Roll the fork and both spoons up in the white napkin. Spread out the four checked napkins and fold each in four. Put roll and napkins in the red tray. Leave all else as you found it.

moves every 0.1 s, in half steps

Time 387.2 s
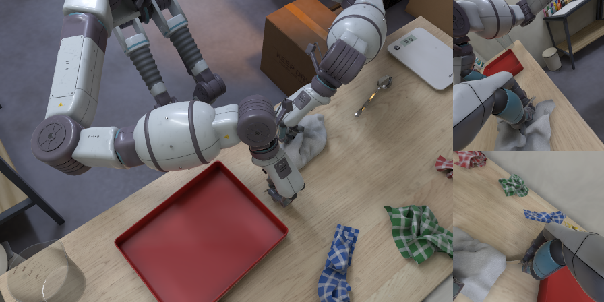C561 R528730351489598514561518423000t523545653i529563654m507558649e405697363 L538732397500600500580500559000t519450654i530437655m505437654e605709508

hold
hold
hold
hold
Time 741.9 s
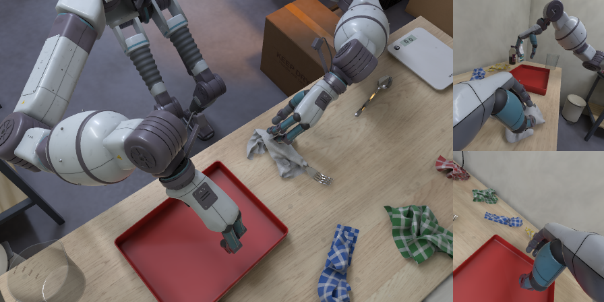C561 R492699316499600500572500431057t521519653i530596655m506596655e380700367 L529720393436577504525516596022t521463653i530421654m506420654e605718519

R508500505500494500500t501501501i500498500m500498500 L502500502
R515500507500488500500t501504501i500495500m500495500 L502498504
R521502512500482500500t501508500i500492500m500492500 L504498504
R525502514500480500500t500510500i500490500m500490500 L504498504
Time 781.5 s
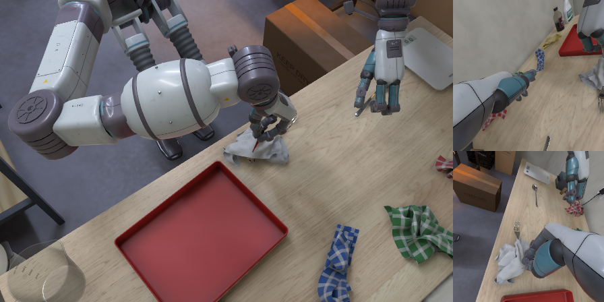C561 R517707379467594491590534527000t519555650i531558653m506562653e404674362 L588701405501600500490500599000t583382598i533399630m507395638e613688534

Rt504514495i498492496m500495498
Rt503507498i498496498m500497499
Rt504505499i499497499
Rm500497499
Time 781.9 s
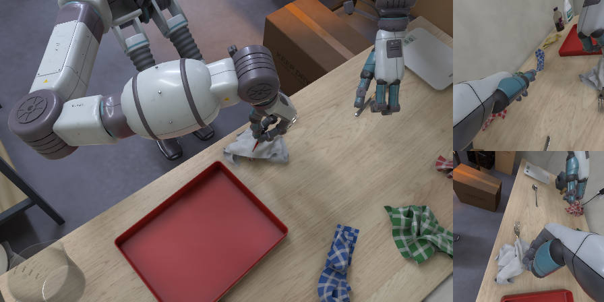C561 R517707379467594491590534527000t519554651i530560653m506563654e404674362 L588701405501600500490500599000t583382598i533399630m507395638e613688534

Rt504507498i500495498
Rt504511496i499493497m500496498
Rt505513495i499491496m501495497
Rt506515494i499490495
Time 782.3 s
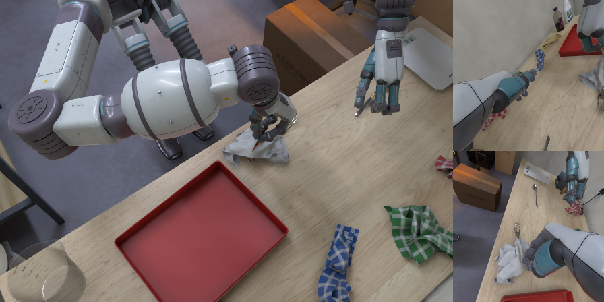C561 R517707379467594491590534527000t518555651i530561654m505563654e404674362 L588701405501600500490500599000t583382598i533399630m507395638e613688534

Rt506517493i499488494m501494497
hold
Rt504509496i499494497m500496498
Rt503501499i500499500m500499500
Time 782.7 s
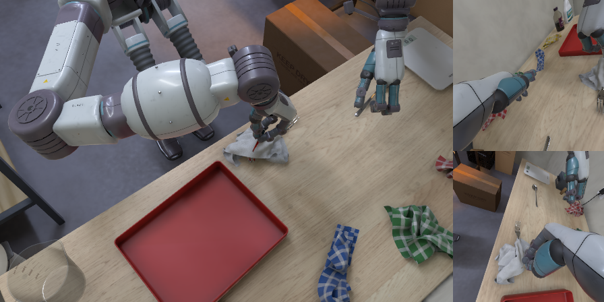C561 R517707379467594491590534527000t518555650i531561653m505563654e404674362 L588701405501600500490500599000t583382598i533399630m507395638e613688534

Rt502494501i500503501m499502501
Ri501503501
hold
hold
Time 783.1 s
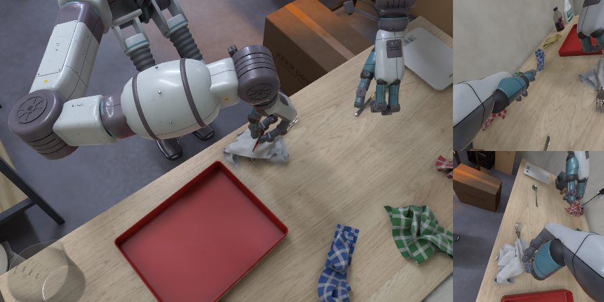C561 R517707379467594491590534527000t519550651i532564654m505565655e404674362 L588701405501600500490500599000t583382598i533399630m507395638e613688534

Rt502506498i500496499m501497499
Rt503517493i499489495m501494497 Lt501501501i500500501
Rt504523490i498484493m501492496 Lt511517511i499496510m500498502
Rt503521491i498486493m501493496 Lt512553534i498486521m500492508
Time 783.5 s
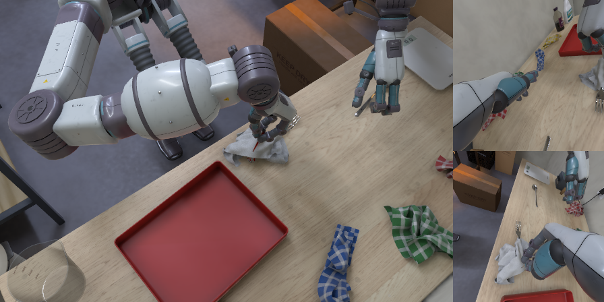C561 R517707379467594491590534527000t520554650i533561653m505562653e404674362 L588701405501600500490500599000t586386602i533398634m507394638e613688534

Ri497488494m501494497 Lt486588550i497472519m499485513
Rt503516493i496491496 Lt436607542i498478511m499479513
Ri496493497 Lt431580521
Rt502514493m500494497 Lt456544502m500492503
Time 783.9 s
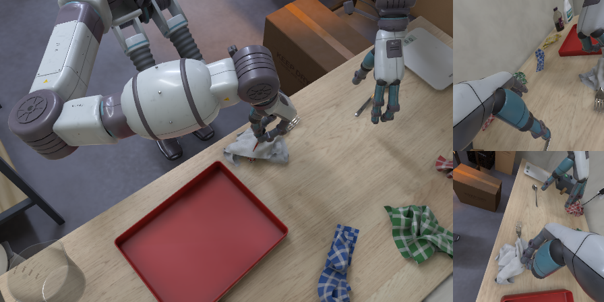C561 R517707379467594491590534527000t519558649i535559653m505563654e404674362 L588701405501600500490500599113t534504655i531370653m506371654e613688535

Rt502514492i497492496 Lt485518496m500498501
Lt491506498
Rt503512494
Rt502504499i496498499m502496498 L496502500500498502500t496493501i499502501m500502500
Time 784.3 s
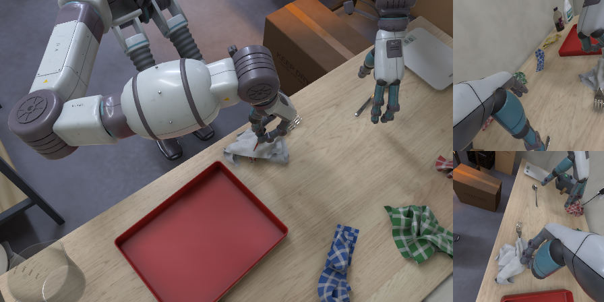C561 R517707379467594491590534527000t520561647i535557652m504563653e404674362 L588701405501600500490500599119t522513652i530371654m506370655e613688534

Rt501498502i496502501m502499499 L482508502500490504500t499490501i499506501m500506500
Rm501498499 L465514505497484506500t500489501i500509501m500509500
Rt502500501i497497499m501497499 L451518505497478508500t500491500i500510500m500510500
Rt503499501 L443522505497472510500t500490500i500509500m500511500
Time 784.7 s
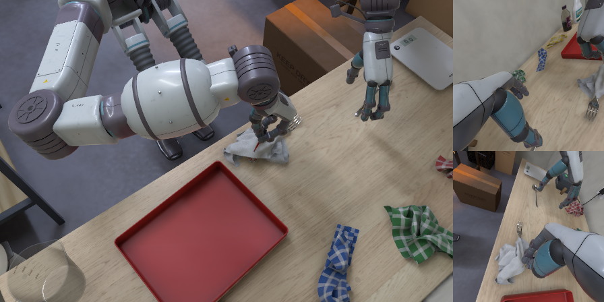C561 R517707379467594491590534527000t519560648i532561654m505564654e404674362 L582704405497600498479501598101t522501653i530381655m506379655e613689535

L435526506497470510500t500490500i500509500m500511500
L431528506497468510500t500489500i500510500m500511500
Rt504500502i498495498m501496498 L429530505497468510500t500489500i500511500m500510500
Rt504500501 L430530501497470510500t500489500i500510500m500510500e497512472
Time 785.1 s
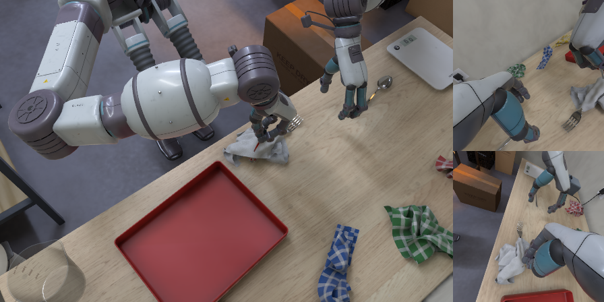C561 R517707379467594491590534527000t518560648i531562654m505564655e404674362 L566710407489599494454501589071t522486653i530396655m506394655e613693531

L432530500497472508500t500490500i500510500m500511500e495510465
L438528500498474504500t500491500i500510500m500511500
L442528499500478502500t500492500i500511500m500511500
L446526495500480502500t500492500i500511500m500511500
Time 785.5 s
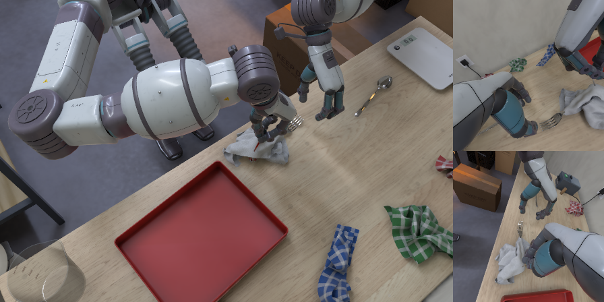C561 R517707379467594491590534527000t518560648i531562654m505565655e404674362 L554716406488599490440501580049t522476653i530407655m506407655e611695523

L448526493500482500500t500491500i500511500m500511500
L450528493502484500500t500490500i500511500m500511500
L454528494502486500500t500490500i500511500m500511500
L463528492500488500500t500490500i500507500m500506500e486510456
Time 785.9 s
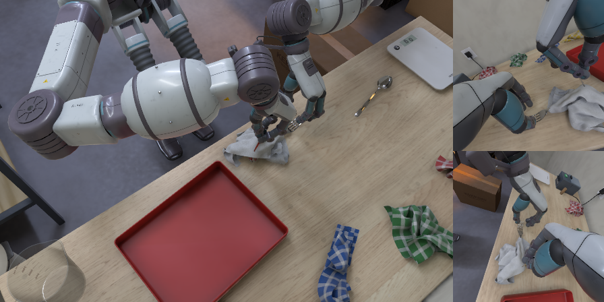C561 R517707379467594491590534527000t518560648i531562654m505565655e404674362 L543722405489599489430500572020t522463654i530423655m506423655e608699512

L474528494500492498500t500496500i500505500m500505500
L486528497m500501500
L494528497t500496499i500504499m500503499
L498522498t499498500i500500499m500501500
